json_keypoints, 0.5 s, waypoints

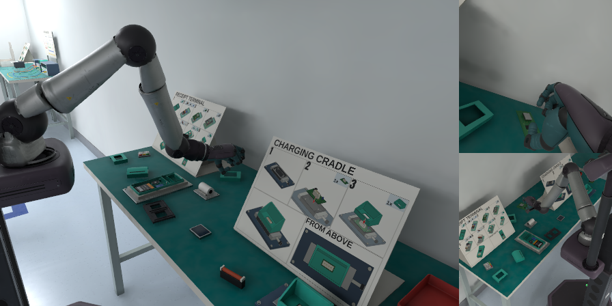R 669 -63 99, 55 -5 -84, 81 -23 54, 21, tips 16 21 106, 17 71 107, 6 43 73, -10 40 65, -21 39 59. Base. Camera 93 -976 583, 48 80 -37, 86 -51 0
{"arm": {"points": [603.0, -56.4, 199.2, 652.0, -58.1, 87.8, 685.1, -67.6, 110.0], "thumb": [16.4, 21.2, 106.1], "index": [17.1, 71.0, 106.8], "middle": [6.3, 43.3, 73.0], "ring": [-9.9, 40.4, 64.9], "little": [-21.1, 39.4, 58.6]}, "base": [0.0, 0.0, 0.000]}

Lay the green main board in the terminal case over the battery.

{"arm": {"points": [743.1, -115.6, 175.6, 738.2, -121.0, 53.9, 780.4, -113.4, 59.6], "thumb": [16.4, 20.2, 107.1], "index": [16.8, 74.6, 107.2], "middle": [5.9, 43.3, 74.7], "ring": [-10.3, 40.2, 66.4], "little": [-21.0, 39.5, 59.0]}, "base": [-0.1, -0.1, 0.000]}
